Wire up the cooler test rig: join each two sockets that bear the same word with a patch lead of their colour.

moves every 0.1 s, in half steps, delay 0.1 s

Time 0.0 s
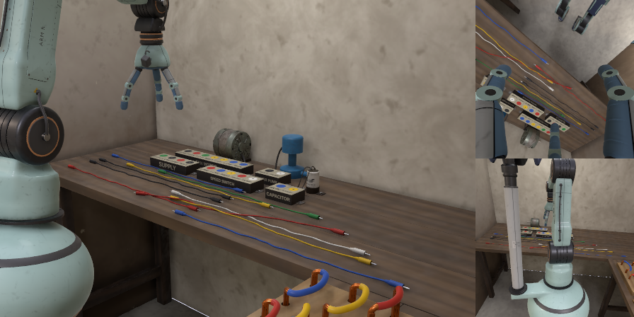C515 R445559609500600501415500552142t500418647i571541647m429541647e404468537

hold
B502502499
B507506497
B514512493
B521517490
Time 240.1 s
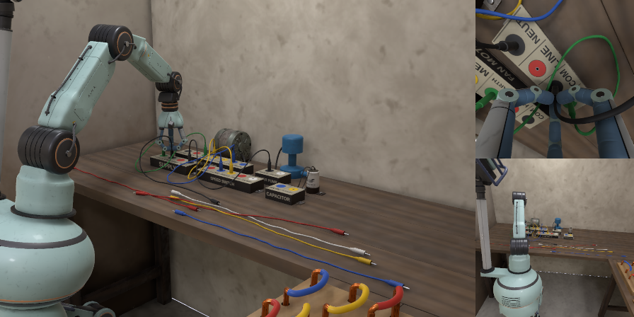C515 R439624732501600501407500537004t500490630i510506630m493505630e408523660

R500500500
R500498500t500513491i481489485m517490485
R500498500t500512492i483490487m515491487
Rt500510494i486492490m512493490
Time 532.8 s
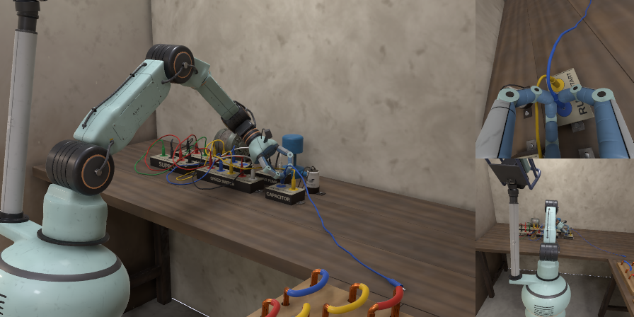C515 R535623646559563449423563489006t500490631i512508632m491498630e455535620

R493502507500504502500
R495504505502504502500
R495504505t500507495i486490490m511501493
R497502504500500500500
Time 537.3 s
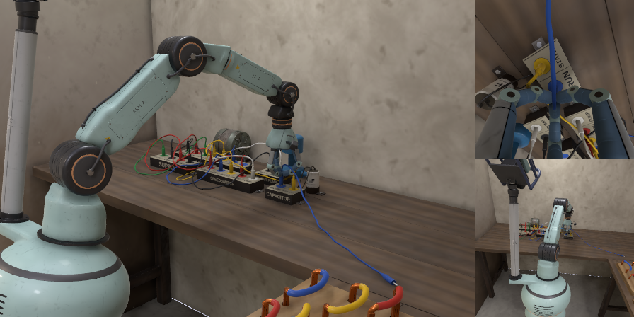C515 R533623648501600500402501521003t500490631i509505631m492505632e465529603

R500510500i494496496
R500516500
R500520500i493496496
R500524500t500505497m507496495
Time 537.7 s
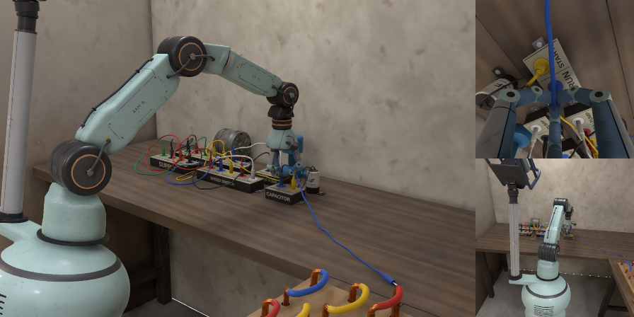C515 R533624648501600500402501521004t500490631i509505631m492505631e465529603

R500524500i492496495
R500528500i491495495m508495495
R500532500t500507496i489494493m510494493
Rt500510494i486492490m513492490
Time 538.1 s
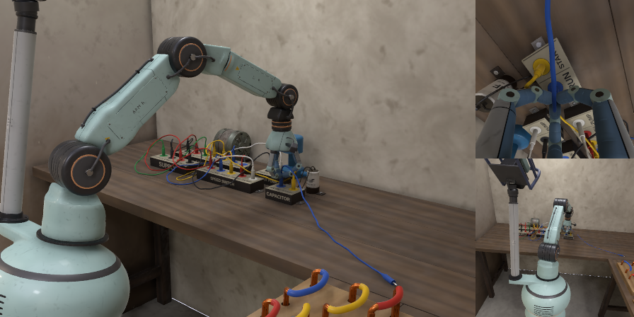C515 R533624648501600500402501521004t500490630i509506630m492505630e465529603

Rt500512493i483490488m516490488
Rt500513492i481489486m518489486
Rt500514492i480488485m519489485
hold
R500518500i481488485
R500508500t500513492m518489485
R500502500i482489485m518489485
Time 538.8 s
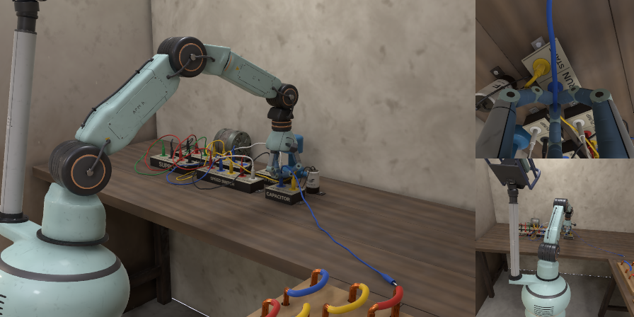C515 R533624648501600500402501521004t500491631i509506631m492506631e465529603

R500498500t500511492i483490487m516490487
R500498500t500509493i486491489m514492489
Rt500508495i488493492m511493492
Rt500506496i491495494m508495494
Rt500504498i493496496m506496496
Ri494497496m505497496
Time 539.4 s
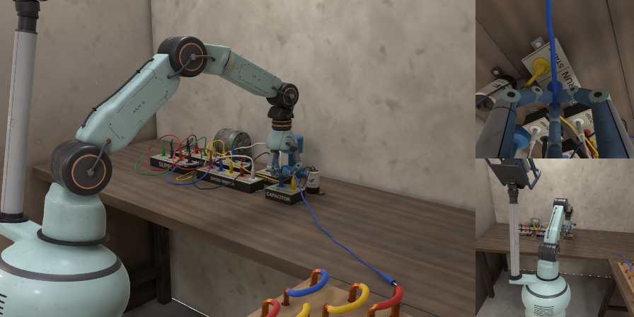C515 R533624648501600500402501521003t500491632i509505632m492505632e465529603

Rt500498499i499499498m500500498
Rt500489500i508505500m491505500
Rt500482502i515508500m485509500
Rt500484501i515508501m486508501
Rt500488500i509505501
Rt500492499
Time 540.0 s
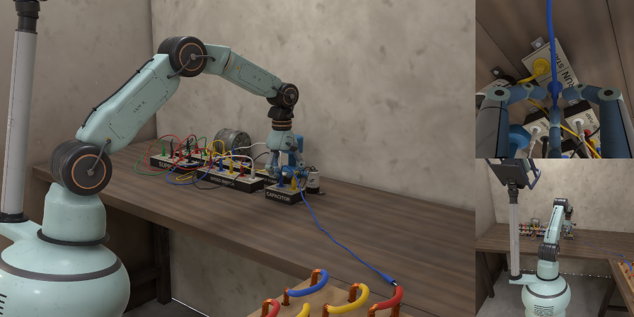C515 R533624648501600500402501521032t500475633i521512632m480512632e465529603

Ri501501500
hold
R502500500
Rt500500501
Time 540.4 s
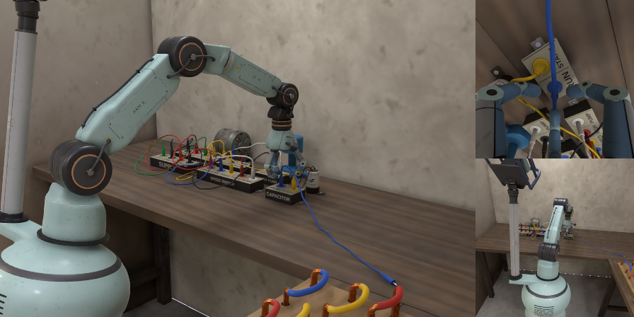C515 R533624648501600500402501521042t500468632i524514633m476514632e465529603

Rt500501501
Rt500501501
Rt500501501
Rt500501501
hold
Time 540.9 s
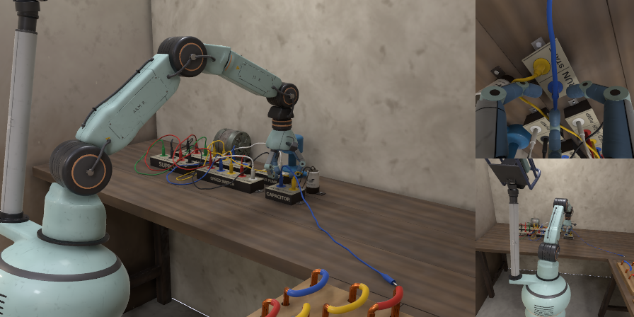C515 R533624648501600500402501521040t500471633i524514633m476514632e465529603

Rt500501500
hold
R500498500
R500492500
R500484500
R500472500
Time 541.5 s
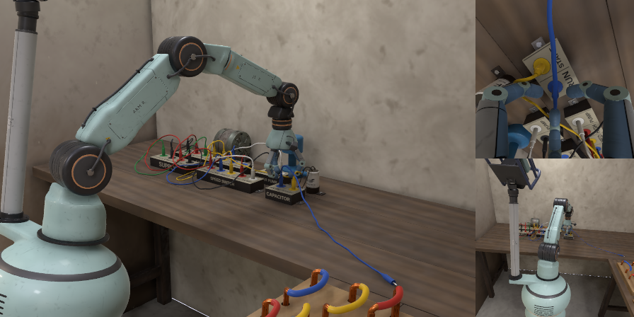C515 R533623648501600500402501521039t500472633i524514633m476514632e465529603

R500458498
R499446496
R495440493
R491440491
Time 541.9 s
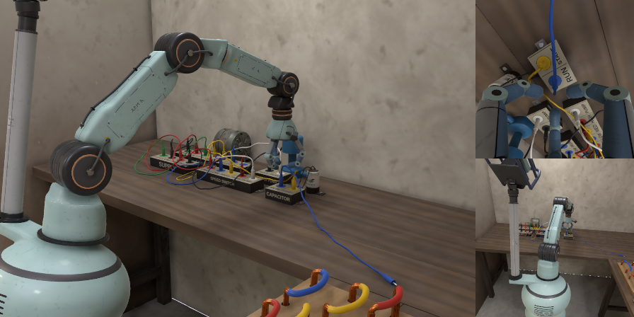C515 R533614648501600500402501521039t500472633i524514633m476514632e463526601

R487442488
R486450486
R486460484
R488472486
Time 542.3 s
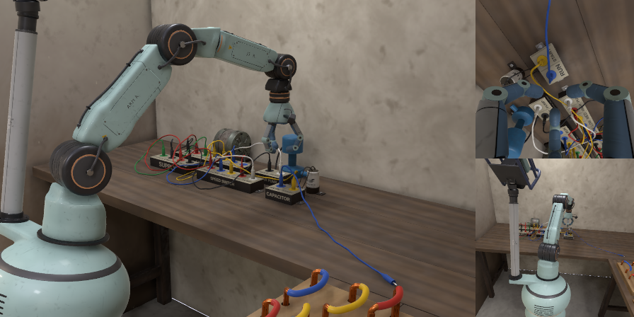C515 R530602645501600500402501521039t500472633i524514633m476514632e459521598

R493484493
R496496497
hold
hold
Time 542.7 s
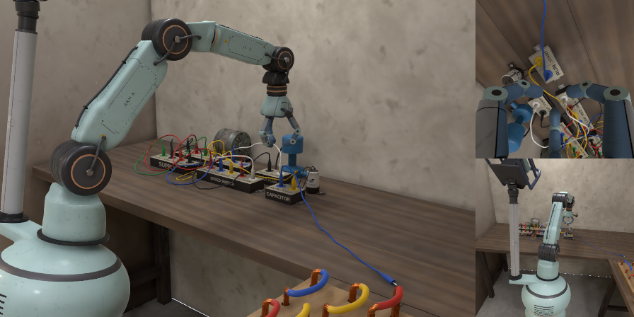C515 R528598643501600500402501521039t500472633i524514633m476514632e457518596

B501500500
B508500500
B519499500
B525499500
B520499500
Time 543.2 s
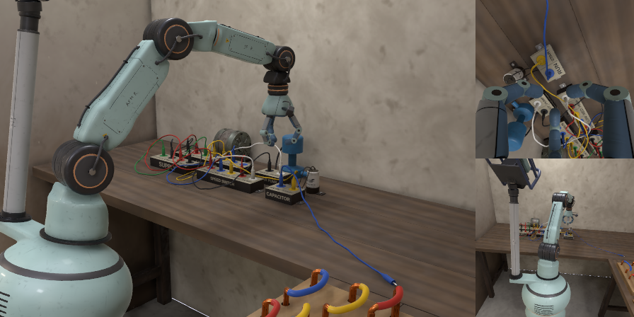C515 R530597646501600500402501521039t500472633i524514633m476514632e459518599

hold
hold
hold
hold
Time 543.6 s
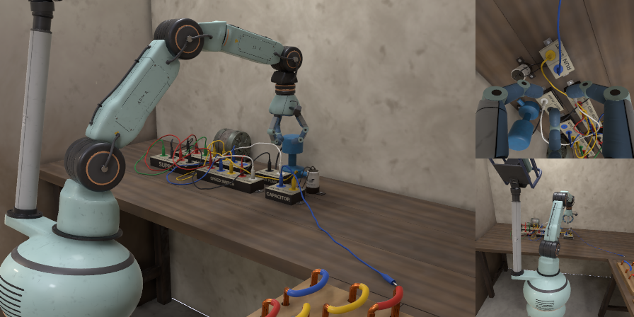C515 R535598650500600500402501521039t500472633i524514633m476514632e463518603

hold
hold
hold
R508504473500506500500t500505500i495497500m504498500
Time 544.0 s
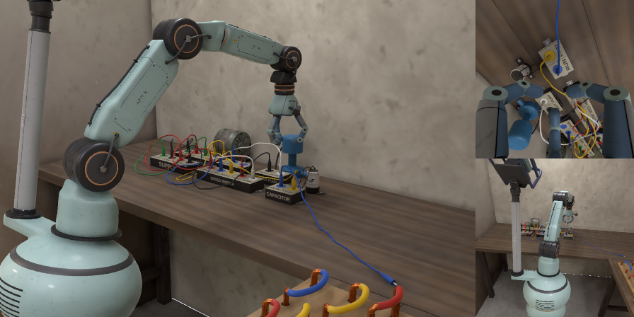C515 R534598650501600500402501521039t500472633i524514633m476514632e463518603

R516508444500516500500
R523510420500532500500m504497500
R527514409498550498500t500500499i498499499m502499499
R529516403498562498500t500504498i494497497m506496497
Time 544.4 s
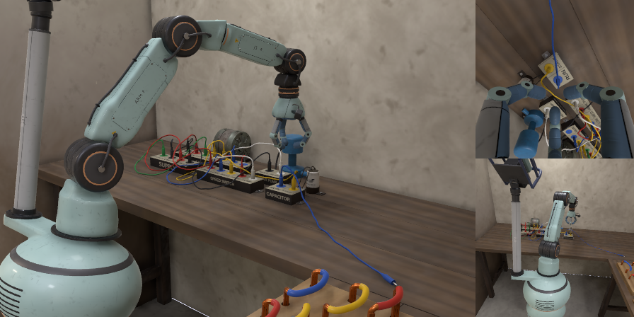C515 R538599639500600500406500533030t500477633i520511633m480512632e463516599

R530514399498568498500t500500499i497499499m502499499
R530514399498574498500t500504498i494496497m506497497
R529514403498576498500t500499502i503501502m498501502
R527514409496576497500t500499502
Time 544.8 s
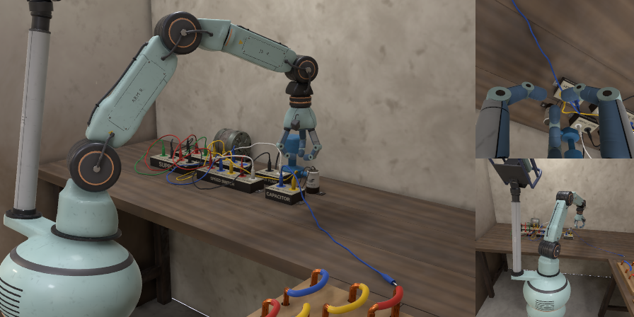C515 R544603617502600499434502575023t500479631i515509631m484509630e464514592

R527514409496578497500
R526514413499578496500m498501501
R524512416499576496500
R523512418499574496500
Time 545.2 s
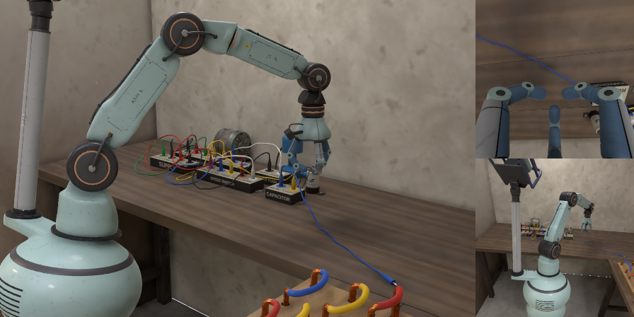C515 R551606597502600497487503599027t500478633i519510633m482511633e468515586

R525512419499576496500
R523512420499576496500
R523512418499576496500
R525512419499576494500
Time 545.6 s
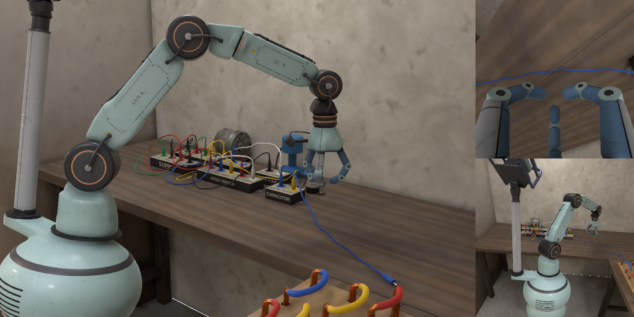C515 R556608579502600495544503590028t500478633i519511633m481511633e472517580

R526512417499578494500
R525512419499576494500
R524514414499576494500
R526512413499576494500
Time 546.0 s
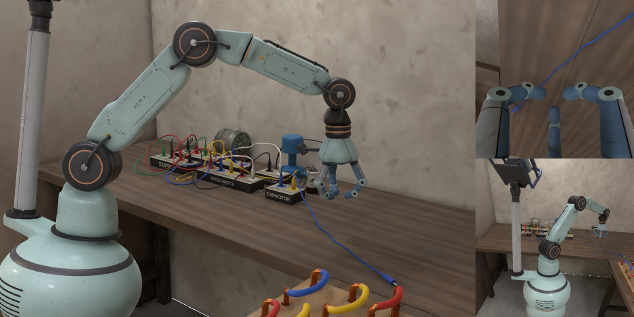C515 R561611561503600494586501550028t500478633i519511633m481511633e478521573

R527512409499578494500
R527514405499576494500
R529516403499574492500
R530516401499572492500
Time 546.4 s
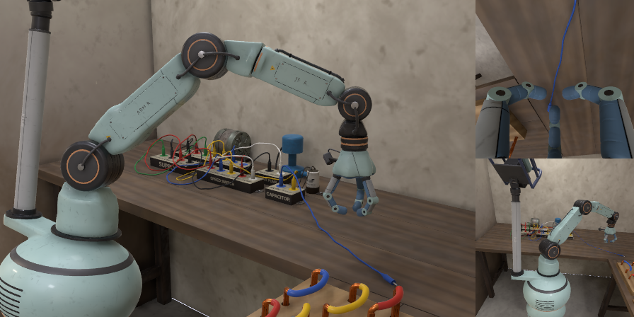C515 R567614541503600492600497495028t500478633i519511633m481511633e484527564

R529516403499566492500
R527520409499558494500
R523524422501546496500
R518528442501528496500
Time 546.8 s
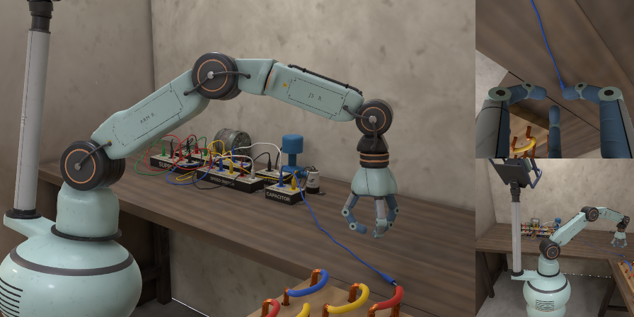C515 R574618520503600491585493447028t500478633i519511633m481511633e491538552

R511528463498512498500
R504518482
hold
hold
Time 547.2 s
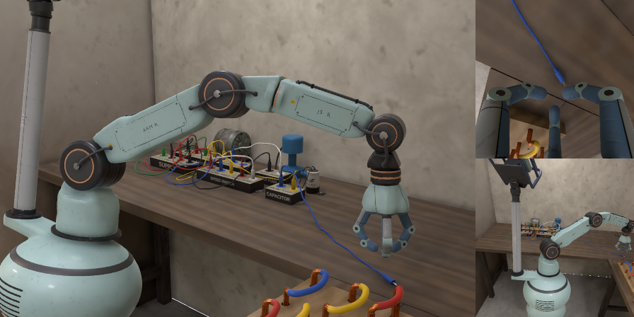C515 R577623511503599490576491436028t500478633i519511633m481511633e494545547

hold
hold
R505528509500500498500
R508554515
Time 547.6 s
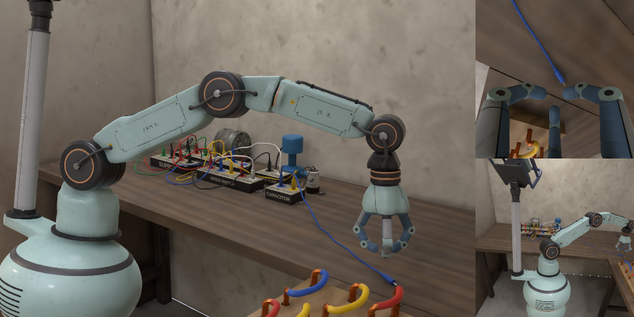C515 R577624511503599490577491436028t500478633i519511633m481511633e494545547

R508566515
R506560513
R503548506
R502532502
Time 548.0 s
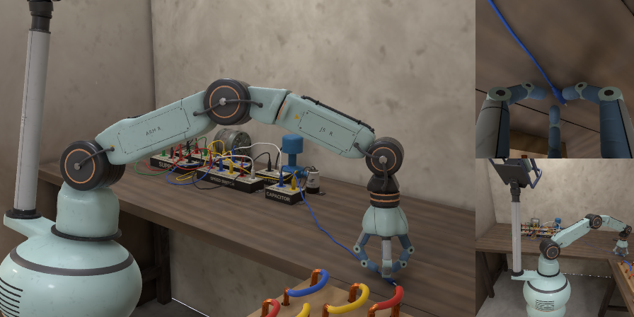C515 R578637514504599490577491436028t500478633i519511633m481511633e497549548

R502516500
R500506500
Rt500500501
hold
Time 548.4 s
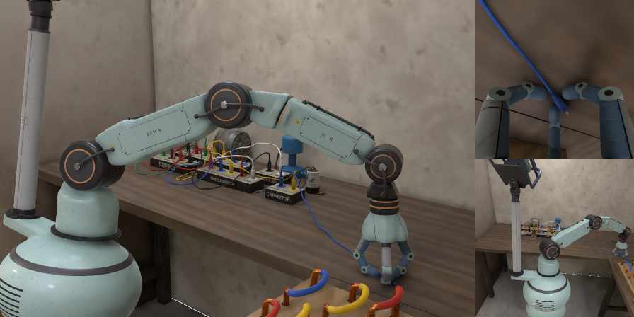C515 R578640514504599490577491436027t500478632i519511633m481511633e498551548

hold
Rt500504501i495498500m504498500
hold
Rt500504501i495497500m505497500
Rt500503501i495497500m505497500
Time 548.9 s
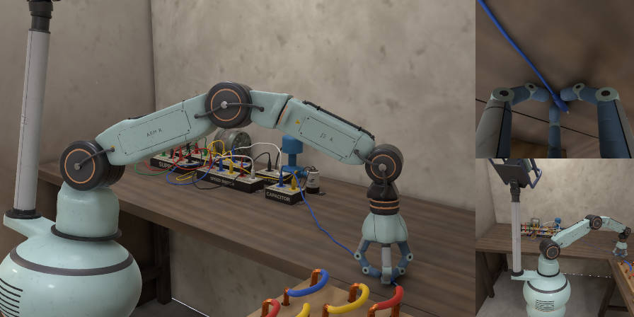C515 R578640514504599490577491436020t500482632i515509633m484509633e498551548

Rt500503501i495497500m505497500
Rt500503501i500500499m500500499
Rt500500499i497498498m503499498
Rt500504498i492495495m509496495
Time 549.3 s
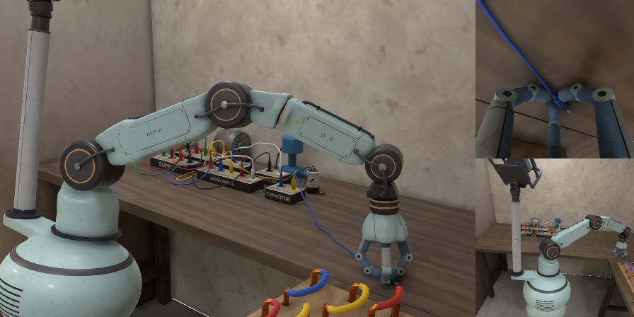C515 R578640514504599490577491436014t500486632i513508633m486507633e498551548

Rt500507496i487493492m513493492
Rt500508495i486492490m514493490
hold
Rt500506496i486492491m512497492
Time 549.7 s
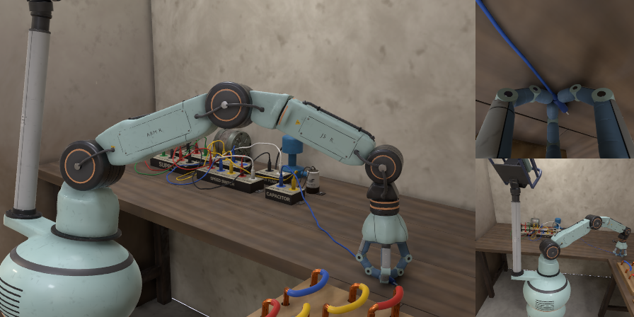C515 R578640514504599490577490436008t500488630i512507632m489502631e498551548

hold
hold
hold
Rt500506497
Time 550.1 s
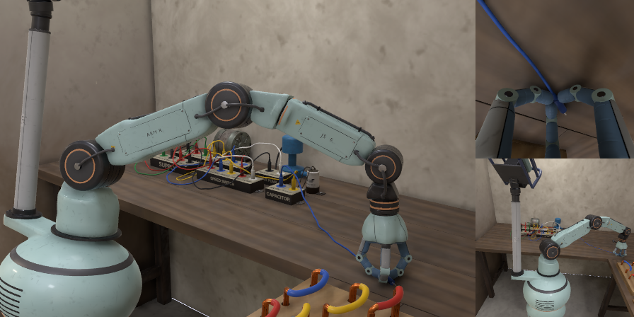C515 R578640514504599490577491436007t500489630i511507632m490500630e498551548

R500498500
R500494500m512499493
R500488500
R500482500
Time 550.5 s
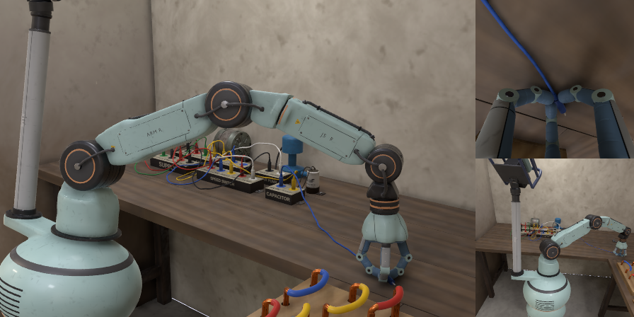C515 R578639514504599490577491436006t500490630i511508632m490499630e498551548

R500480500i486490490
R500478500
R500478500
R500482500
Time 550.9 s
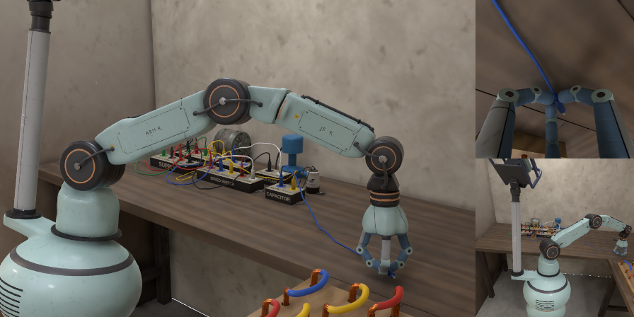C515 R578635514504599490577490436006t500490630i511508633m490499630e497549548

R500490500
R500496500
hold
hold
R495480509
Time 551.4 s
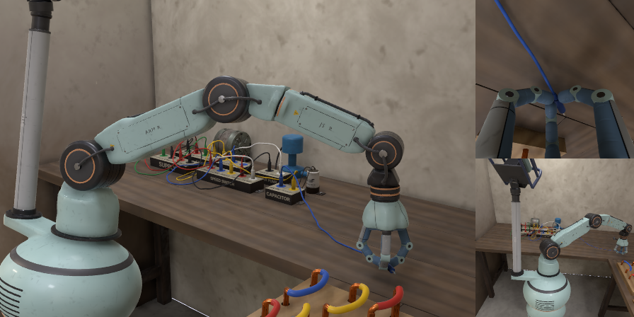C515 R578633514504599490577491436006t500490630i511508633m490499630e496548548

R487460520
R475444537504500499500
R465442552506498499500
R455450566508496497500
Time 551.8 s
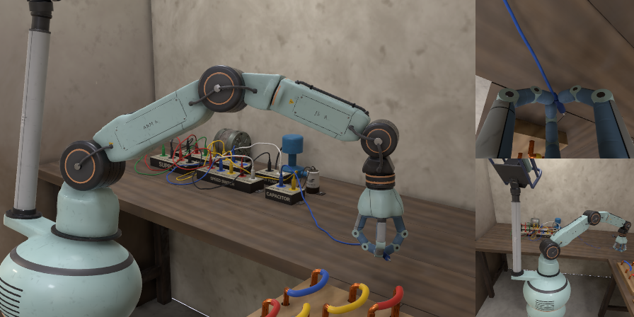C515 R575625518505600491576491436006t500490630i511508633m490499630e493541551

R445462577510496497500
R442474583512496498500
R442482585514496498500
R440486587514496498500
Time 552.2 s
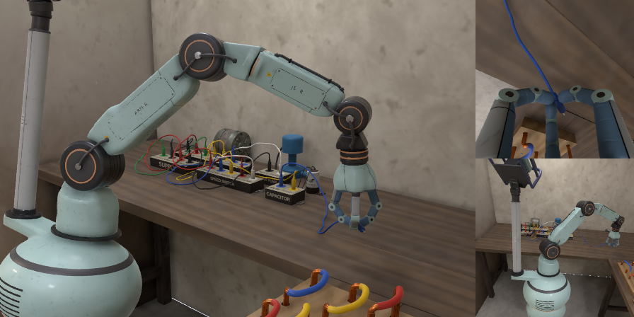C515 R564617534507600498578493438006t500490630i511508633m490499630e482524560

R440488587514496498500
R440488585516496498500
R442488585516494498500
R442488585518496498500
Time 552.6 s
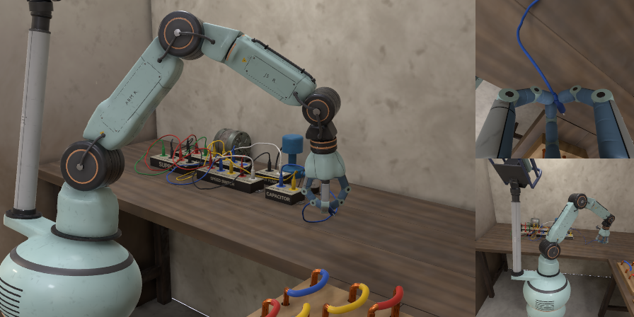C515 R551614554510599509580498440006t500490630i511508633m490499630e469513569

R442488585518496498500
R442488585518496498500
R442488585518498498500
R442488587518498500500
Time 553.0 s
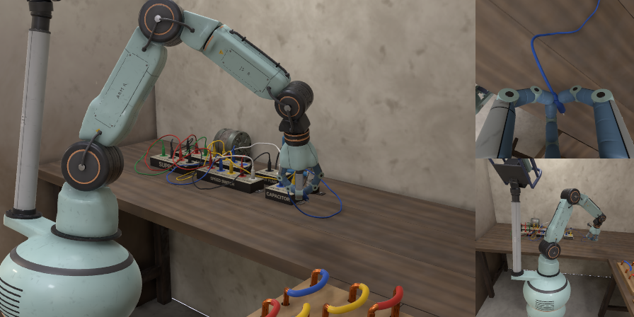C515 R538611572511597522582503442006t500490630i511508633m490499630e457506575

R442488585518496500500
R442488585520496501500
R442488585520498501500
R442488585518500502500
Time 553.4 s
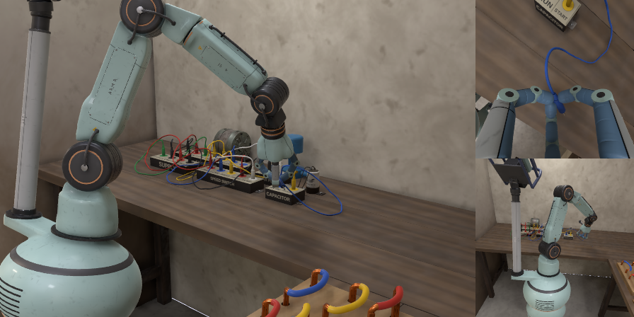C515 R525608591511593534583510445006t500490630i511508633m490499630e446502579

R442486587518500502500
R442486585518498504500
R442488585520498505500
R442488587520500505500
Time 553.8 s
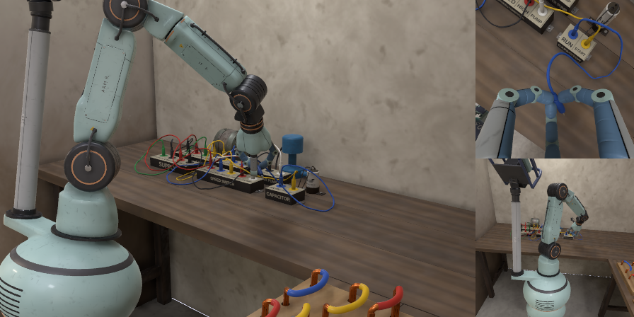C515 R512606610510588546583518447006t500490630i511508633m490499630e435499581

R444488585518502504500
R444488585515502506500
R442488587517500506500
R442488585517500506500
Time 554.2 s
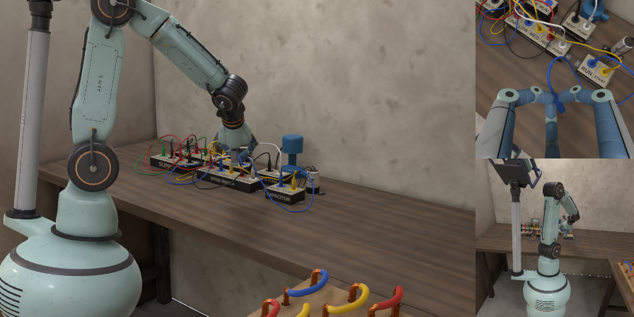C515 R499603629507582556581528449006t500490630i511508633m490499630e427497580

R444486585515502506500
R442486587515502508500
R444488587513502508500
R443488589513502508500
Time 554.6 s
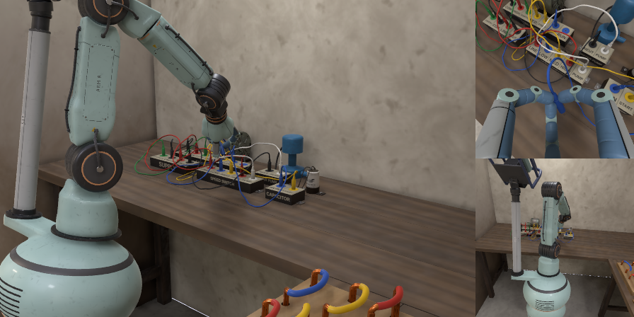C515 R486600648504576565579537451006t500490630i511508633m490499630e423496578

R446488587513502510500
R457488591513502510500
R474488599511502510500
R502490601511504510500
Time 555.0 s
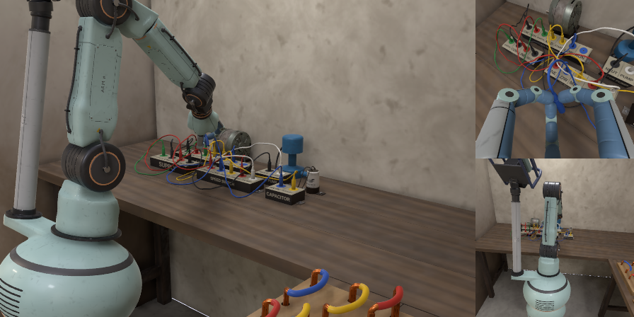C515 R474598667501570571575546453006t500490630i511508633m490499630e424497578

R527494599509504509500
R552498592509502507500
R567498586509502507500
R574500581507504509500
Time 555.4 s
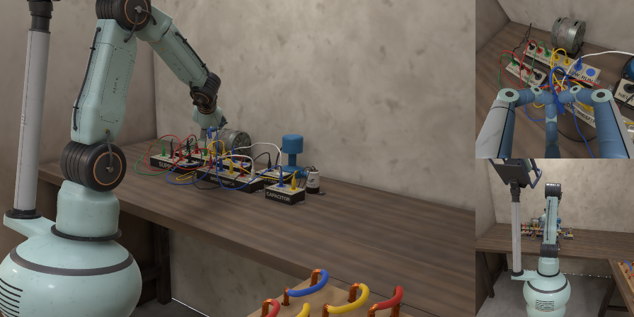C515 R478596688498566575571554454006t500490630i511508633m490499630e434501590

R574502579507504509500
R574508579507504507500
R574520577507504507500
R562546563505504507500
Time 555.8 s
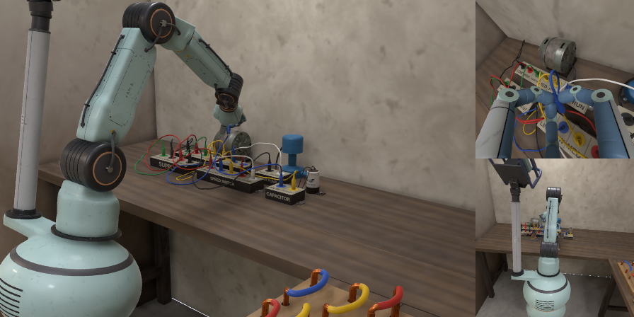C515 R493597706495563578566560455006t500490630i511508633m490499630e447509603

R548570547503504506500
R530580528504502503500
R516576512504502501500
R508544503502502500500
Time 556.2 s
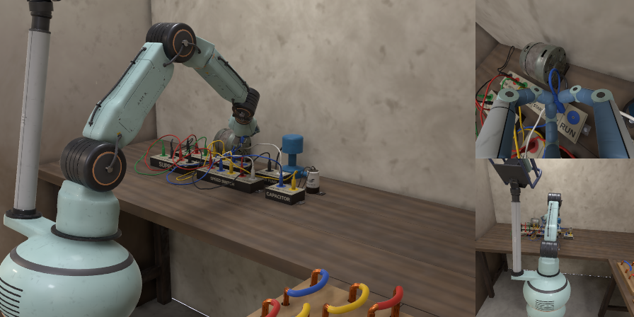C515 R503610717494561579562564456006t500490630i511508633m490499630e458522614

R502516500
R500502500
hold
R500504500
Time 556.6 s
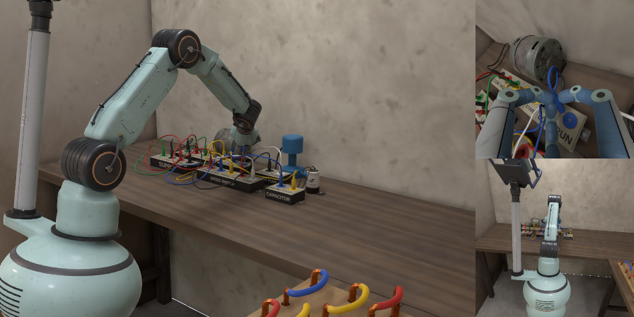C515 R503616717494560580562565456006t500490630i511508633m490499630e460525616

R500518500
R500530500
R502524500
hold
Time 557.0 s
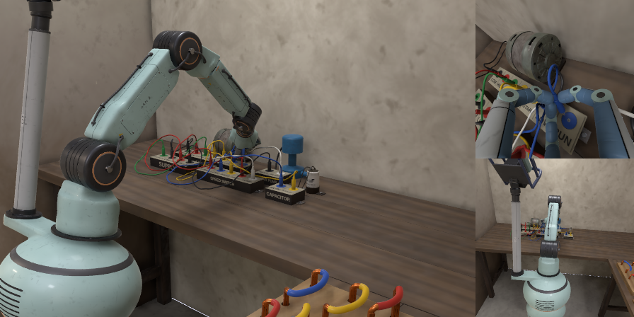C515 R503619717494560580562565456006t500490630i511508633m490499630e461527617

hold
hold
hold
R501506496500502502500
R503512492499502504500
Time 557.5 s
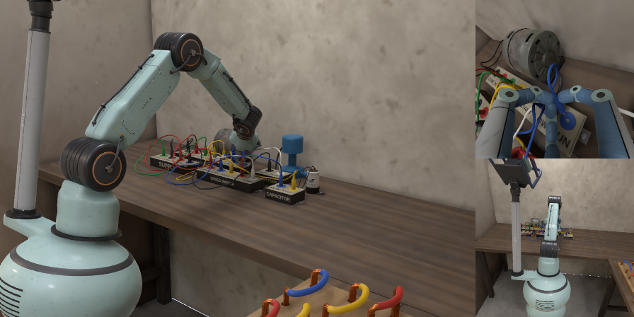C515 R504620717494560580562565456006t500490630i511508633m490499630e462527618

R505512497499502504500
R501508504
R501508510
R501506510
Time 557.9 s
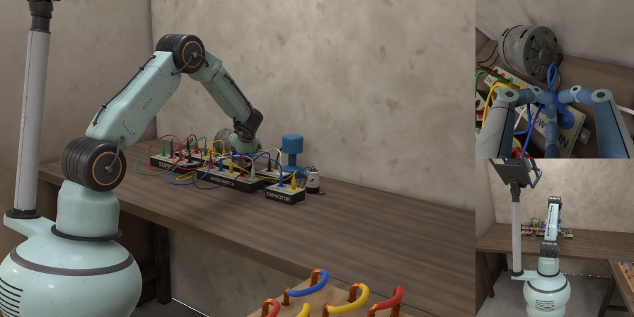C515 R504623717494560580560566455006t500490630i511508633m490499630e462528618

R499504506
hold
hold
hold
